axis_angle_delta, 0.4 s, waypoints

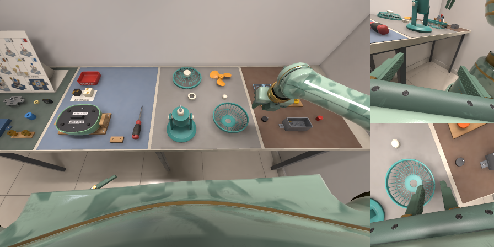R 434 -331 159, 30 -7 -95, -23 -97 0, 32. L 163 256 11, 54 -84 -7, -84 -54 -4, 110. Base. Camera 110 -4 624, 49 -3 -87, -6 -100 0

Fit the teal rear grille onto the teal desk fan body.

right position: 0.3 0.1 -11.0; rotation: -0.58 -0.82 -0.02 1.0
left position: 0.0 0.0 -0.1
